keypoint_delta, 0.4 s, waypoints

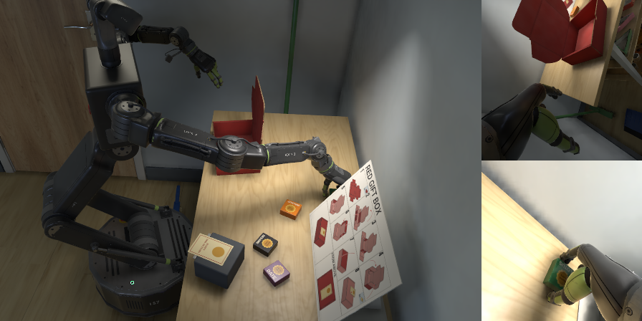R 362 1088 1035, 2 99 -10, 100 -2 -6, 75, tips 15 5 125, 23 98 127, 6 92 125, -10 41 65, -22 39 59. L -121 971 1593, 23 94 24, -78 3 62, 96, tips 15 12 123, 24 -106 124, 7 -106 125, -10 -40 66, -21 -39 60. Base. Camera 1888, 1 67 74, 100 -2 0

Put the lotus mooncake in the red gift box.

R499500499496500501507499500t500498500i501501499m500502500r500500502l500500501 L500500500t500500500i500500500m500500500r500500500l500500500
